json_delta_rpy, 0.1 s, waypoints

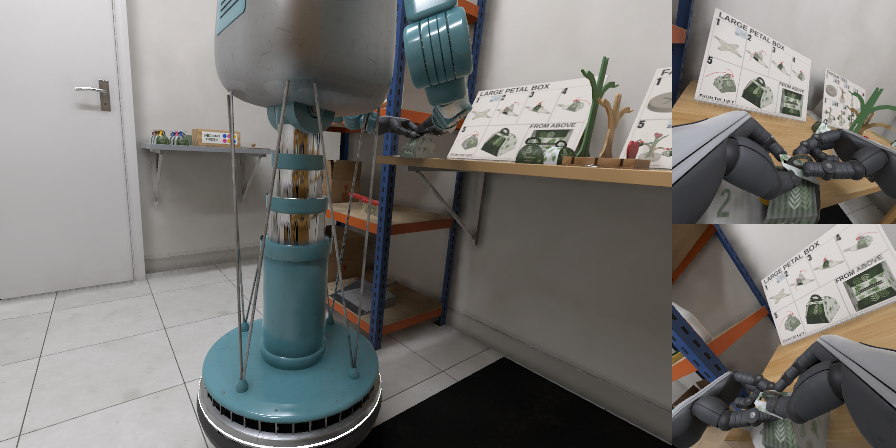R 402 -7 858, 6 95 -29, 100 -7 0, 3, tips 15 34 125, 16 59 126, 6 44 75. L 402 17 842, -2 -91 -41, -99 6 -8, 1, tips 16 -35 124, 16 -59 125, 7 -44 65. Base. Camera -379 -714 785, 56 80 -21, 83 -56 5

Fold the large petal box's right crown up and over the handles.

{"right": {"position": {"x": -0.3, "y": 1.3, "z": -1.1}, "rotation": {"roll": -0.9, "pitch": 0.1, "yaw": 0.2}, "thumb": {"thumb_x": -4.2, "thumb_y": 0.6, "thumb_z": -0.6}, "index": {"index_x": -0.3, "index_y": -0.2, "index_z": 0.3}, "middle": {"middle_x": -0.1, "middle_y": 0.0, "middle_z": -0.6}}, "left": {"position": {"x": 0.2, "y": 0.2, "z": 0.4}, "rotation": {"roll": -0.2, "pitch": 0.8, "yaw": 0.0}, "grip": 0.17, "thumb": {"thumb_x": -1.0, "thumb_y": 11.2, "thumb_z": 0.0}, "index": {"index_x": -1.4, "index_y": -6.4, "index_z": 0.0}, "middle": {"middle_x": -1.0, "middle_y": 0.2, "middle_z": 5.7}}, "base": {"forward": 0.2, "left": -0.3, "turn_left": 0.0}}
